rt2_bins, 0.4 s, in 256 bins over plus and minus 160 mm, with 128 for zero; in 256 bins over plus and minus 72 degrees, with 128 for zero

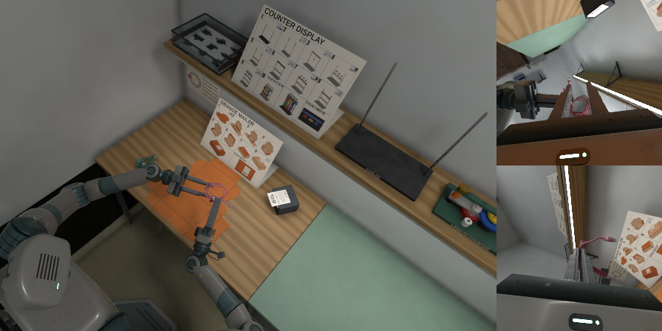R 636 -48 1143, 81 33 49, 46 18 -87, 5. L 671 36 1080, 35 -93 7, 89 36 29, 36. Base. Camera 148 -442 2308, 49 29 -82, 63 -77 11

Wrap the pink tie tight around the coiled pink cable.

0 128 128 128 128 128 128 255 128 128 128 128 128 128 183 128 128 128
